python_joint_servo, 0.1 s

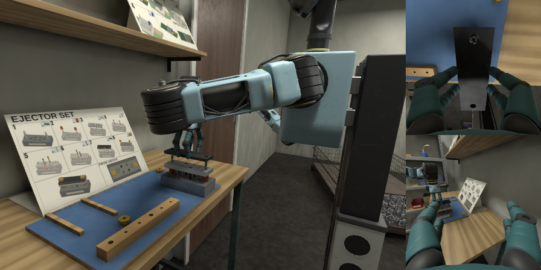R joints 11 30 33 100 -71 92 -147, 473 -320 1157, 46 89 -7, 89 -46 2, 112, tips 19 -66 131, 19 66 131, -19 66 131, -19 -66 131. L joints 72 40 -74 116 -101 100 -16, 407 113 1004, 0 0 -100, 2 -100 0, 49, tips 19 33 130, 19 -33 131, -19 -33 131, -19 33 131. Torso joints 756. Base. Camera 5 774 1226, 46 -87 -20, -88 -47 4
right.servo_j([0.190, 0.522, 0.569, 1.750, -1.247, 1.601, -2.565])
right.gripper.move(0.112)
right.move_thumb(0.019, -0.066, 0.131)
right.move_index(0.019, 0.066, 0.131)
right.move_middle(-0.019, 0.066, 0.131)
right.move_ring(-0.019, -0.066, 0.131)
left.servo_j([1.252, 0.702, -1.289, 2.022, -1.763, 1.740, -0.282])
left.gripper.move(0.049)
left.move_thumb(0.019, 0.033, 0.130)
left.move_index(0.019, -0.033, 0.131)
left.move_middle(-0.019, -0.033, 0.131)
left.move_ring(-0.019, 0.033, 0.131)
torso.move(0.756)
base.move(0.000, 0.000, 0.000)

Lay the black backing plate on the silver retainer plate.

right.servo_j([0.189, 0.522, 0.570, 1.751, -1.246, 1.602, -2.565])
left.servo_j([1.249, 0.703, -1.291, 2.022, -1.767, 1.736, -0.283])
left.gripper.move(0.034)
left.move_thumb(0.019, 0.003, 0.121)
left.move_index(0.019, 0.013, 0.110)
left.move_middle(-0.019, 0.011, 0.111)
left.move_ring(-0.019, -0.012, 0.111)
